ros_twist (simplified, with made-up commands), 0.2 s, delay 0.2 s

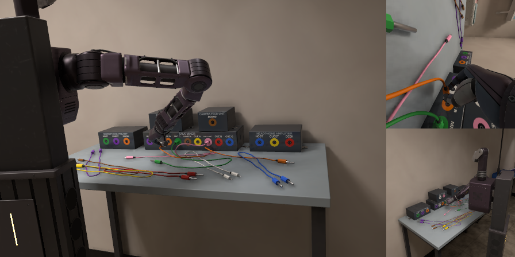R 478 -251 45, 72 -21 -66, 28 96 0, 3, tips 12 28 104, 13 50 105, 6 38 53, -9 36 47, -18 35 43. Base. Camera -843 -547 363, 97 12 -19, 10 -99 -8

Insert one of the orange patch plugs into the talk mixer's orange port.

twist: {linear: {x: 0.024, y: -0.008, z: 0.001}, angular: {x: 0.01, y: 0.00, z: -0.20}}
gripper: {position: 0.000}
thumb: {thumb_x: 0.000, thumb_y: 0.000, thumb_z: 0.000}
index: {index_x: 0.000, index_y: 0.000, index_z: 0.000}
middle: {middle_x: 0.000, middle_y: 0.000, middle_z: 0.000}
ring: {ring_x: 0.000, ring_y: 0.000, ring_z: 0.000}
little: {little_x: 0.000, little_y: 0.000, little_z: 0.000}
cmd_vel: {linear: {x: 0.000, y: 0.000}, angular: {z: 0.00}}
